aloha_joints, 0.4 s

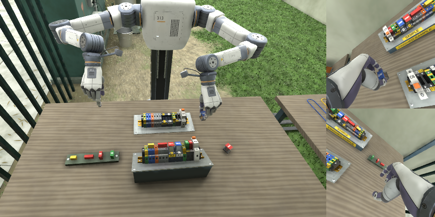R joints 72 69 -64 112 62 -75 45, 561 -334 153, 0 0 -100, 100 -5 0, 35, tips 15 12 124, 15 81 125, 6 44 74, -10 40 66, -21 39 60. L joints 85 32 -86 96 50 -81 75, 632 110 103, 0 0 -100, -99 -15 0, 12, tips 15 -27 124, 15 -64 126, 6 -44 67, -9 -41 59, -21 -40 53. Torso joints 668. Base. Camera 1140 -158 693, -68 11 -72, 10 99 5
[1.480, 0.557, -1.508, 1.679, 0.872, -1.410, 1.311, 0.12, 0.015, -0.027, 0.124, 0.015, -0.064, 0.126, 0.006, -0.044, 0.067, -0.009, -0.041, 0.059, -0.021, -0.040, 0.053, 1.265, 1.199, -1.109, 1.948, 1.084, -1.306, 0.789, 0.37, 0.015, 0.012, 0.124, 0.015, 0.081, 0.125, 0.006, 0.044, 0.074, -0.010, 0.040, 0.066, -0.021, 0.039, 0.060, 0.668, 0.000, 0.000, 0.000]

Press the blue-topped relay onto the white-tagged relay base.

[1.562, 0.349, -1.499, 1.657, 0.938, -1.498, 1.354, 0.00, 0.017, -0.044, 0.119, 0.018, -0.047, 0.121, 0.006, -0.044, 0.063, -0.010, -0.042, 0.057, -0.020, -0.040, 0.052, 1.267, 1.197, -1.097, 1.947, 1.090, -1.318, 0.784, 0.37, 0.015, 0.012, 0.124, 0.015, 0.081, 0.125, 0.006, 0.044, 0.073, -0.010, 0.040, 0.066, -0.021, 0.039, 0.060, 0.662, 0.000, 0.000, 0.000]
